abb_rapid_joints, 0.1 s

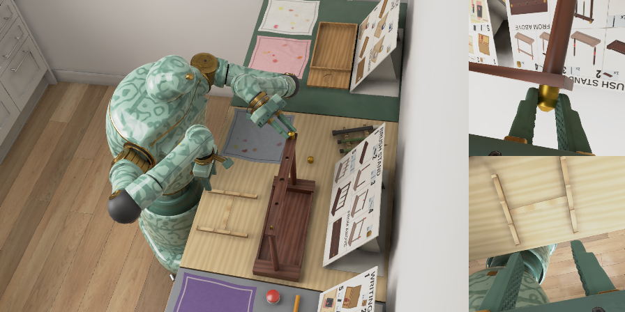R joints 151 43 -102 129 -85 104 -146, 366 -153 241, 0 1 -100, 25 -97 -1, 52. L joints 90 22 -45 132 86 -137 -74, 544 68 314, 86 -26 -43, 29 96 0, 20. Torso joints 184. Base. Camera 1034 -888 1627, -37 49 -79, 87 47 -12
T_ROB_R: MoveAbsJ [150.9,43.4,-101.8,128.9,-85.2,103.7,-146.4], vmax, fine, tool0;
T_ROB_R: g_MoveTo 52.4;
T_ROB_L: MoveAbsJ [89.6,21.9,-44.6,131.6,86.4,-136.9,-74.0], vmax, fine, tool0;
T_ROB_L: g_MoveTo 20.2;
Set_torso [183.9];
Set_base [0.0,0.0,0.0];

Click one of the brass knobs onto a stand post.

T_ROB_R: MoveAbsJ [151.0,43.3,-101.8,128.7,-85.2,103.9,-146.6], vmax, fine, tool0;
T_ROB_L: MoveAbsJ [89.6,21.8,-44.9,130.7,87.2,-136.7,-74.1], vmax, fine, tool0;
T_ROB_L: g_MoveTo 0.0;
Set_torso [182.9];
Set_base [0.3,-0.1,0.0];
